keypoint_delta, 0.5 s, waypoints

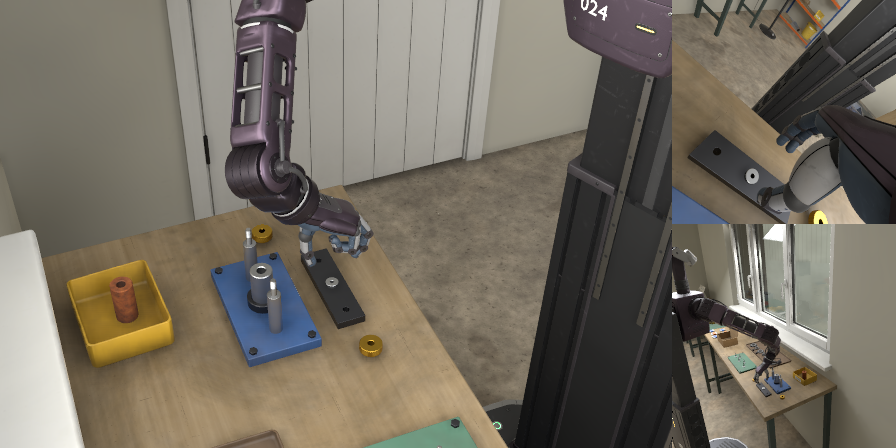R -7 867 943, 0 100 0, 93 0 37, 47, tips 12 9 104, 20 69 105, 6 70 105, -8 34 55, -18 33 50. Base. Camera 939, 0 65 76, 100 0 0

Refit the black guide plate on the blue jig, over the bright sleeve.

R500556500493499497507500505t500496500i500504500m500504500r500500500l500500500
